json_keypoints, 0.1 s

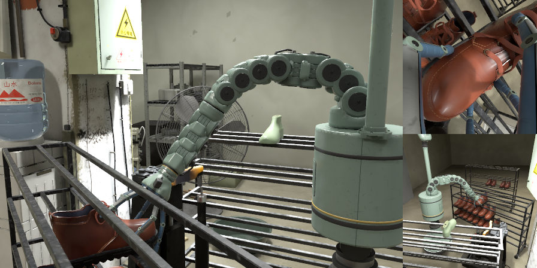R 624 421 714, 37 58 -72, 85 -53 1, 101, tips 0 -56 191, 107 -35 187, 31 43 191, -36 49 191, -106 -34 188. Camera 2 1243 1165, 41 -90 -16, -91 -41 -1
{"arm": {"points": [579.5, 350.9, 800.6, 572.4, 452.9, 713.5, 675.3, 389.1, 714.4], "thumb": [0.0, -56.2, 191.1], "index": [107.4, -34.9, 186.8], "middle": [31.5, 43.3, 191.4], "ring": [-35.5, 48.9, 191.3], "little": [-105.8, -34.4, 187.6]}}

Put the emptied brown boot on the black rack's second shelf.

{"arm": {"points": [579.8, 350.6, 796.1, 579.4, 449.4, 709.7, 669.6, 393.5, 710.5], "thumb": [0.0, -2.2, 175.1], "index": [103.2, -33.3, 189.2], "middle": [14.5, 1.3, 180.4], "ring": [-17.5, 7.9, 183.3], "little": [-102.7, -33.7, 189.2]}}
